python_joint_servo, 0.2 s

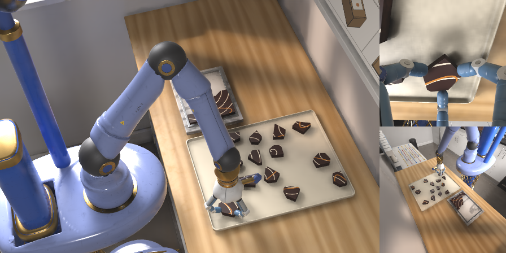R joints -14 38 -36 130 51 27 56, 388 -105 856, 0 -1 -100, -49 -87 1, 47, tips 0 -32 133, 27 16 133, -27 16 133. Torso joints 578. Base. Camera 118 -1040 2428, 12 63 -77, 96 -28 -8
arm.servo_j([-0.243, 0.664, -0.624, 2.266, 0.891, 0.473, 0.982])
arm.gripper.move(0.047)
arm.move_thumb(0.000, -0.032, 0.133)
arm.move_index(0.027, 0.016, 0.133)
arm.move_middle(-0.027, 0.016, 0.133)
torso.move(0.578)
base.move(0.000, 0.000, 0.000)

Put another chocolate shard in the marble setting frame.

arm.servo_j([-0.246, 0.662, -0.627, 2.266, 0.888, 0.475, 0.984])
arm.gripper.move(0.032)
arm.move_thumb(0.000, -0.032, 0.136)
arm.move_index(0.023, 0.013, 0.131)
arm.move_middle(-0.023, 0.013, 0.131)
